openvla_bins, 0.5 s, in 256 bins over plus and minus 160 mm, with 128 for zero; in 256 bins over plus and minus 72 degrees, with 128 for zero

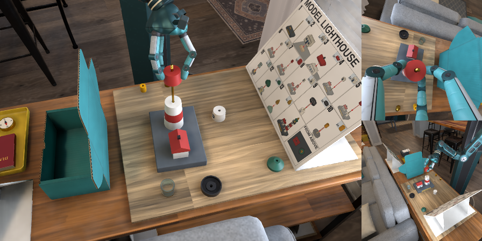R -39 -119 777, -4 96 28, -100 -6 6, 34, tips 0 -45 153, 13 7 154, -13 8 154. Base. Camera 792, -1 -60 -80

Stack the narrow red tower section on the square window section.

128 159 170 128 128 128 31 128 128 128 128 128 128 128 128 128 128 128 128
